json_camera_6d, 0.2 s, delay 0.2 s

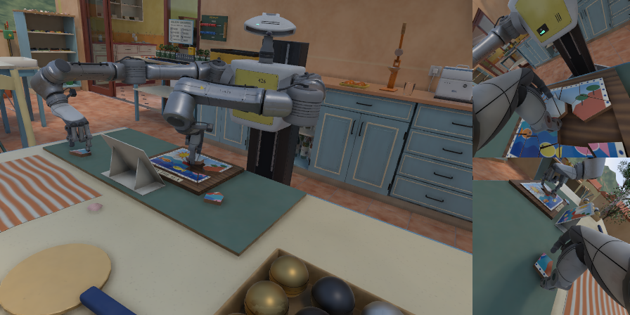R -547 -44 1051, -6 93 36, 88 22 -43, 41, tips 12 11 134, 16 90 136, 7 47 80, -11 43 71. L -135 -6 1020, -5 86 51, -15 50 -85, 33, tips 13 -14 134, 16 -78 136, 7 -48 68, -11 -46 61. Base. Camera 444, 8 -92 -37
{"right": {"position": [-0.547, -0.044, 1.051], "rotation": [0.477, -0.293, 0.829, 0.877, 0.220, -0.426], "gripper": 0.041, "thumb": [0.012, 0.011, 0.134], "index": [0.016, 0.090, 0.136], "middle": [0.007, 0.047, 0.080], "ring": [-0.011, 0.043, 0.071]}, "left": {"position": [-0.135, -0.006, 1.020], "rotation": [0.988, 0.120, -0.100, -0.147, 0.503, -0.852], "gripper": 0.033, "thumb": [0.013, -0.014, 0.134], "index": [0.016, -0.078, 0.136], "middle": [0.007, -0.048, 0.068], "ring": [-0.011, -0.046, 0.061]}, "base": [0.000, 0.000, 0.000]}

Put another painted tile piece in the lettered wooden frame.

{"right": {"position": [-0.545, -0.044, 1.050], "rotation": [0.476, -0.293, 0.829, 0.877, 0.220, -0.426], "gripper": 0.041, "thumb": [0.013, 0.011, 0.134], "index": [0.016, 0.090, 0.136], "middle": [0.007, 0.047, 0.080], "ring": [-0.011, 0.043, 0.071]}, "left": {"position": [-0.134, -0.005, 1.019], "rotation": [0.988, 0.118, -0.099, -0.145, 0.501, -0.853], "gripper": 0.018, "thumb": [0.012, -0.023, 0.133], "index": [0.017, -0.070, 0.134], "middle": [0.007, -0.048, 0.069], "ring": [-0.011, -0.046, 0.061]}, "base": [0.000, 0.000, 0.000]}
